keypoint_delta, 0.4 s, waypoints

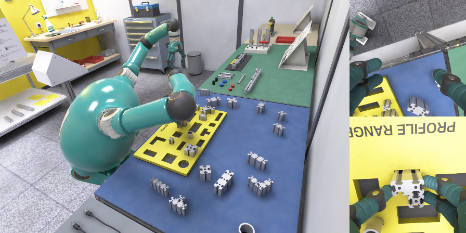R -32 596 878, 0 100 1, 50 0 86, 35, tips 0 -26 145, 12 26 146, -12 26 146. L -31 445 1251, 0 100 0, 78 1 63, 67, tips 0 43 145, 12 -41 147, -12 -41 147. Base. Camera 655, -6 55 84, 99 11 0

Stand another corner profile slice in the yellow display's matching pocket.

R499511500507499512493499487t500515496i500489498m500488497 L500500499505499504497500500t500501500i500500500m500499500 B500500500
